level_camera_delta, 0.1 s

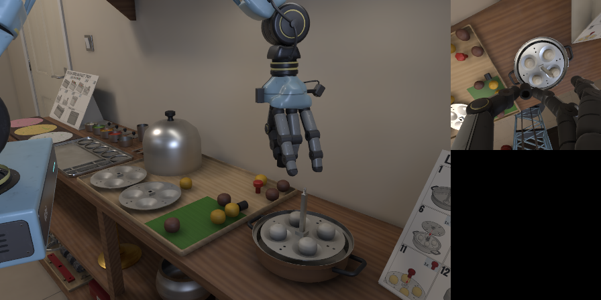R 129 279 759, 2 100 -6, 30 -7 -95, 20, tips 0 -23 176, 30 96 176, 0 20 178, -30 102 174. Camera 1328, 0 34 94, 100 1 0

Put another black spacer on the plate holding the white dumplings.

R515488476500481500485t500507498i500499500m500490496r500506496
